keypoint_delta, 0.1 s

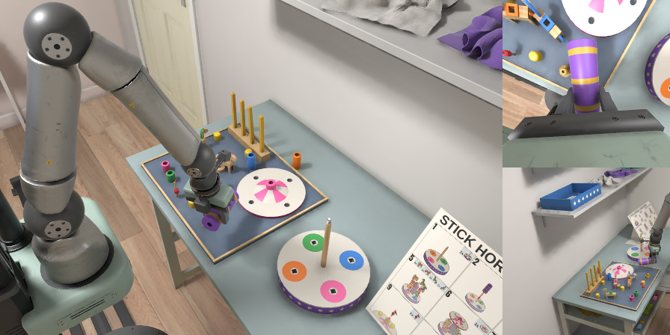R -117 821 741, 8 98 16, 91 0 -42, 43. Camera 1708, -2 67 75, 100 3 0

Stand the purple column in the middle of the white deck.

R531475505492503460477503478
